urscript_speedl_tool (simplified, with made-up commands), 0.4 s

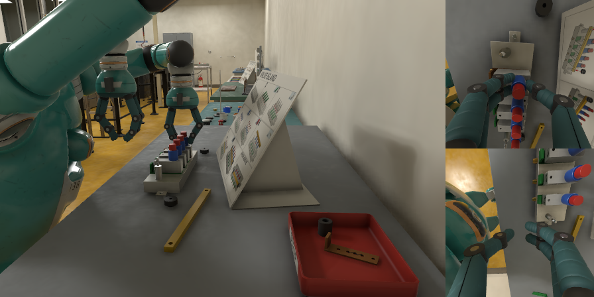R -241 179 789, 1 100 0, 100 -1 -8, 17, tips 0 -18 145, 12 17 147, -12 17 147. L -114 235 961, 0 100 -1, 100 0 -9, 16, tips 0 17 146, 12 -16 147, -12 -16 147. Base. Camera 317, 0 27 96, 100 2 0

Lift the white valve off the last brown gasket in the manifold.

right: speedl(in_tool([0.030, 0.010, 0.005, 0.00, 0.00, 0.00]), a=5)
right: rq_move(220)
right: set_thumb([0.000, 0.000, 0.000])
right: set_index([0.000, 0.000, 0.000])
right: set_middle([0.000, 0.000, 0.000])
left: speedl(in_tool([0.000, 0.000, -0.015, 0.00, 0.00, 0.00]), a=5)
left: rq_move(255)
left: set_thumb([0.000, -0.037, -0.014])
left: set_index([0.000, 0.025, -0.010])
left: set_middle([0.000, 0.020, -0.009])
set_base([0.000, 0.000, 0.000])
